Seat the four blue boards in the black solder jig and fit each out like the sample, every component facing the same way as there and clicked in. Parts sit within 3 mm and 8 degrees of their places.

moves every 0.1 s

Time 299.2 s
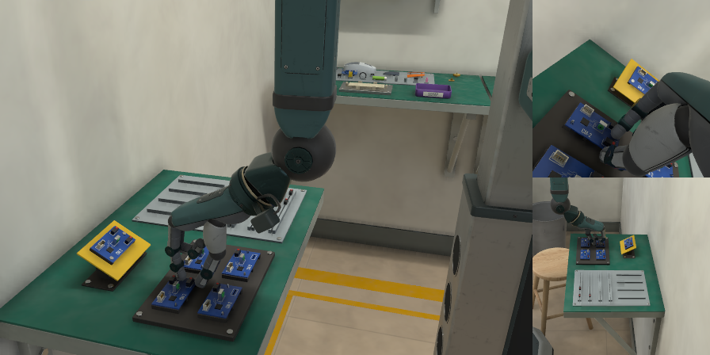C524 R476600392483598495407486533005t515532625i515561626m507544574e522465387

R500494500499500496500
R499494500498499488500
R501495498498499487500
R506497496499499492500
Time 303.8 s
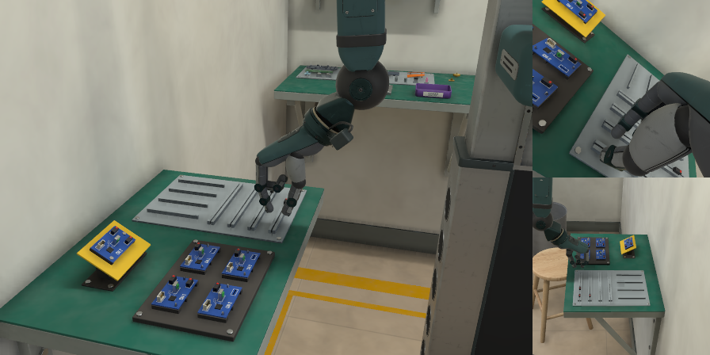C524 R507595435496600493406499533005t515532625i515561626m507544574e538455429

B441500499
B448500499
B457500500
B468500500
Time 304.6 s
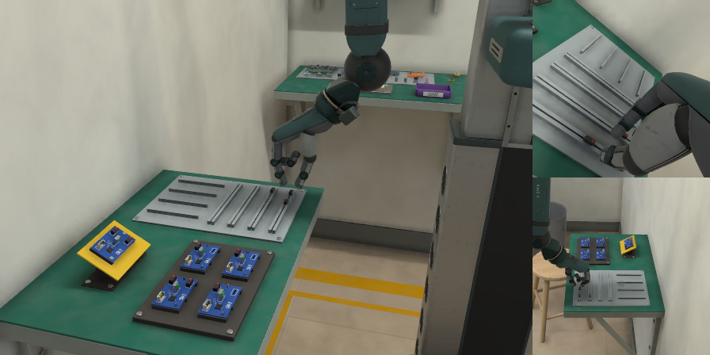C524 R513595458496600493406499533005t515532625i515561626m507544574e544455456

hold
hold
hold
hold
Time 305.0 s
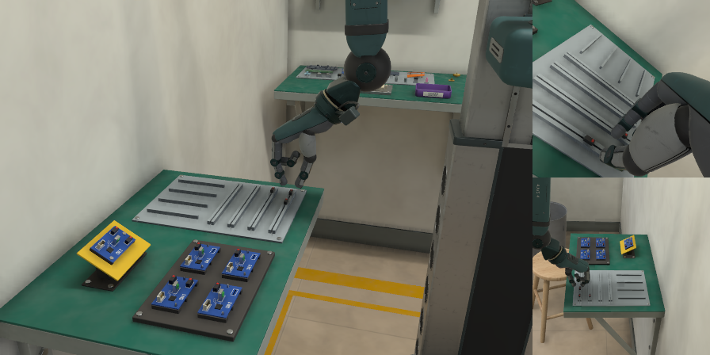C524 R513595458496600493406499533005t515532625i515561626m507544574e544455456

R495508493499500500500
R491515488498499500500
R493516489498499500500
R497512495
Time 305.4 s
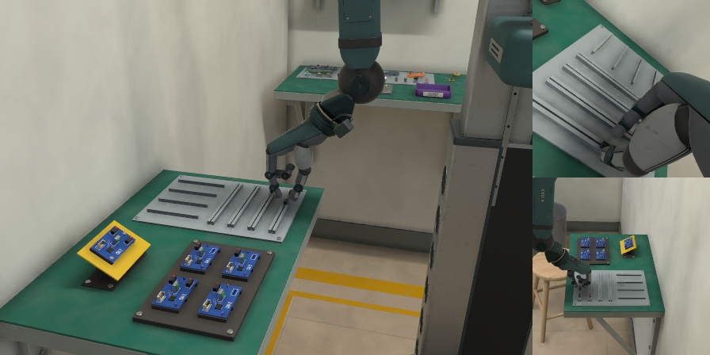C524 R510600455496600491405499532005t515532625i515561626m507544574e541459454

R500508500
R500505500
R500502500
hold
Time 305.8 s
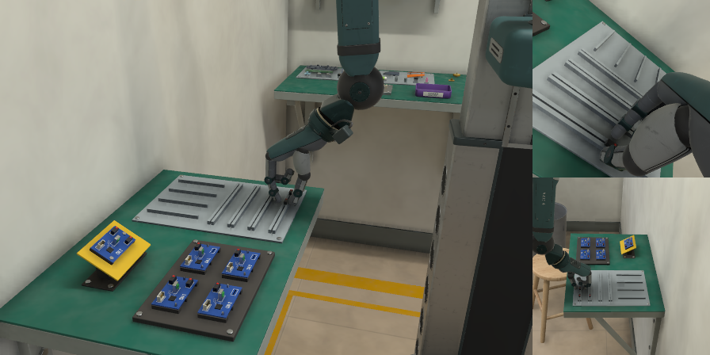C524 R510602455496600491405499532005t515532625i515561626m507544574e540462454

hold
Rt501506500i501494500
hold
Rt500506500i501494500
Rt500506499i501494499
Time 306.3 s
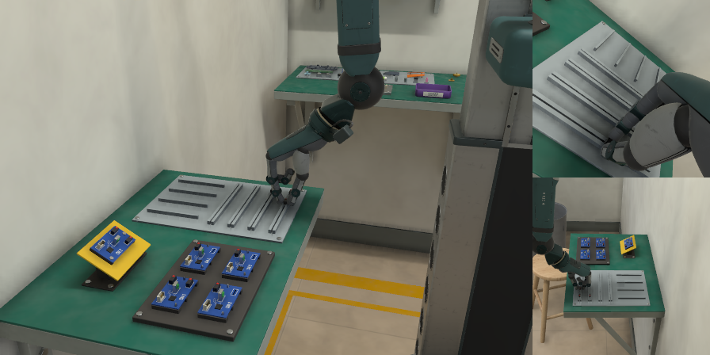C524 R511602455496600491405499532000t515537625i516556626m507544574e540462454

Rt500503499i500497499
Rt500503499i500497499m500500499
R500501500
Rm500500498
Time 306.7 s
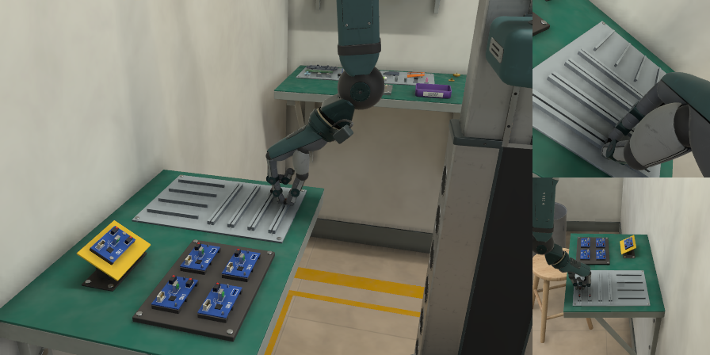C524 R511602455496600491405499532000t515537625i516555626m507544573e540462454

hold
R500499500
R500498500
R500498500
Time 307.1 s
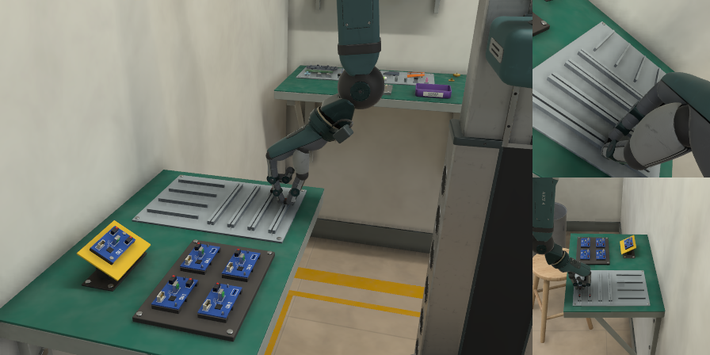C524 R511602455496600491405499532000t515537625i516555626m507544572e540461454

R500497500
R500495500
R500492500
R500489500
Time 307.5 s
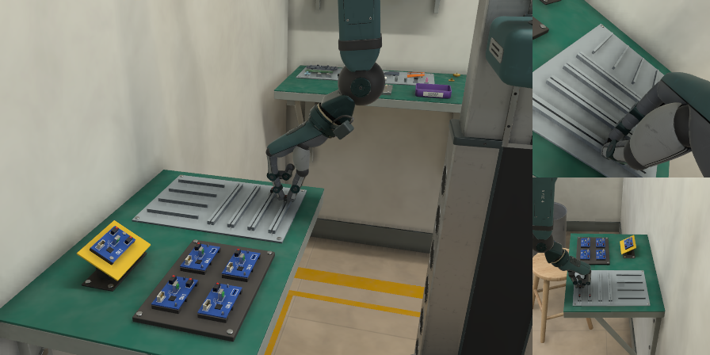C524 R511599455496600491405499532000t515537625i516555626m507544572e541459453

R500486500
R500487504501500504500
R501493510504500510500
R501498511505500511500
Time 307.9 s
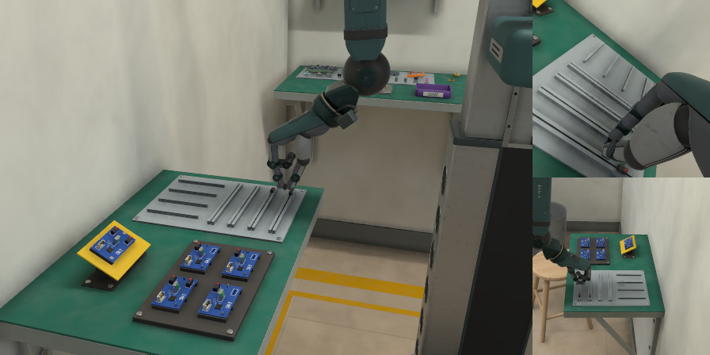C524 R510595456492599493405495532000t515537625i516555626m507544572e543457454

hold
R500500501501500502500
hold
hold
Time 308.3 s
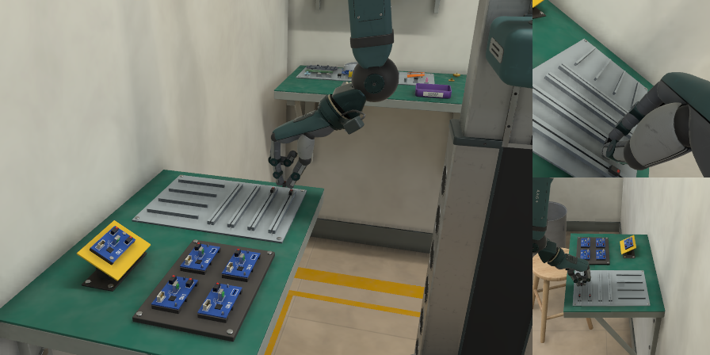C524 R510595458484599496406486532000t515537625i516555626m507544572e542459456

B503500500
B511500500
B523500500
B536500500
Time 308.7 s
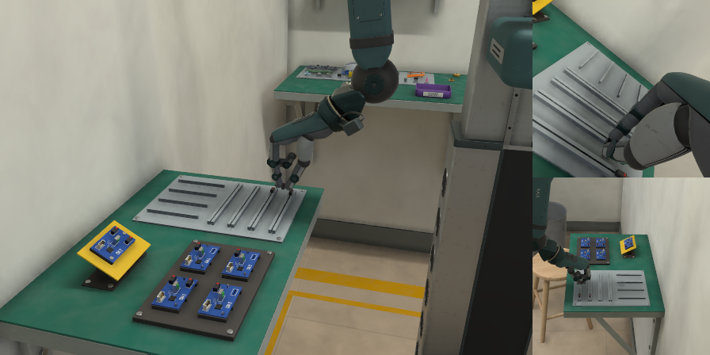C524 R510595456484599496406486532000t515537625i516555626m507544572e541459451

B547500500
B555500500
R500500500 B562500500
B566500500
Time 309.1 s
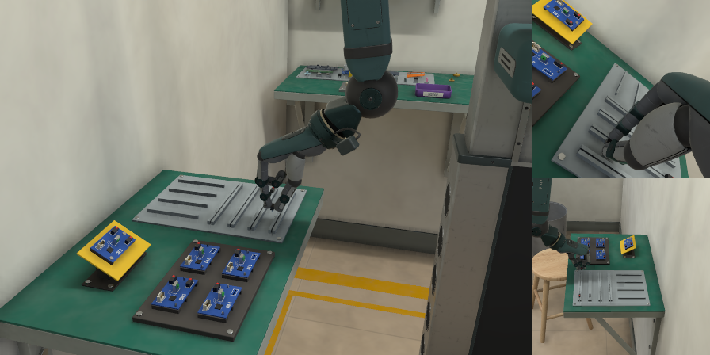C524 R504595433484599496406486532000t515537625i516555626m507544572e535459430

B567500500
B566500500
B562500499
B557500499
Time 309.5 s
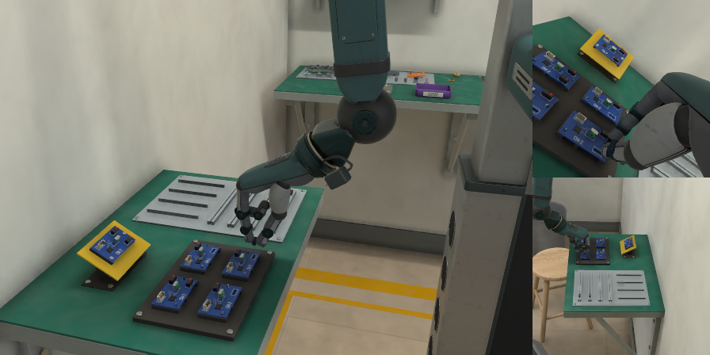C524 R497595406484599496406486532000t515537625i516555626m507544572e529459403

B548500500
B538500500
B526500500
B514500500
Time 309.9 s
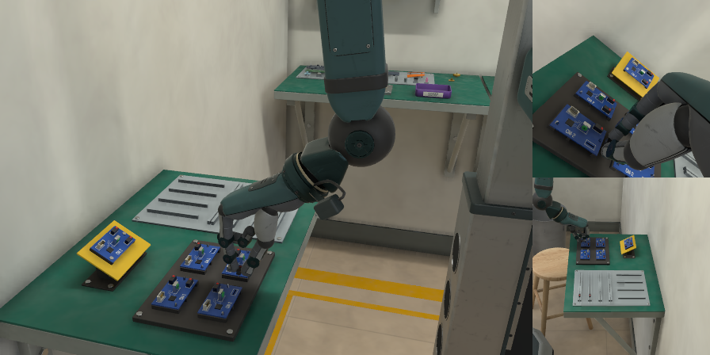C524 R493595390484599496406486532000t515537625i516555626m507544572e524459387

hold
hold
hold
hold
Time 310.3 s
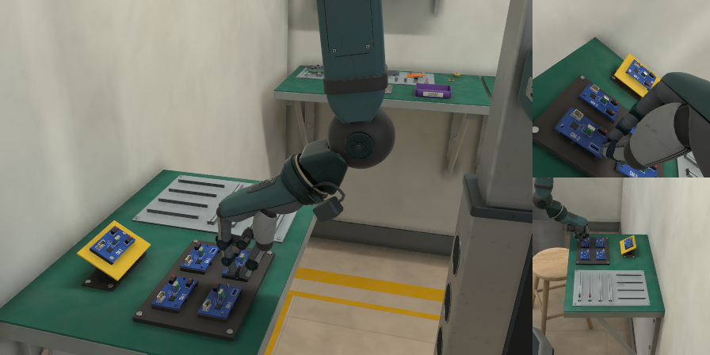C524 R492595389484599496406486532000t515537625i516555626m507544572e524459386

hold
hold
R500501500
R498505498499500500500
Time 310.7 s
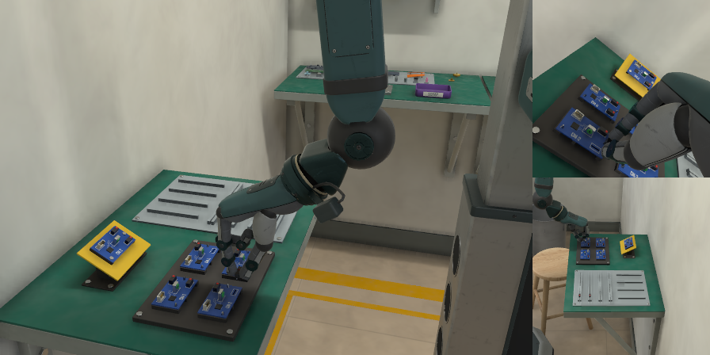C524 R492595389484599496406486532000t515537625i516555626m507544572e524459386

R495510496
R496511497499500501500
R499508499
R501505500
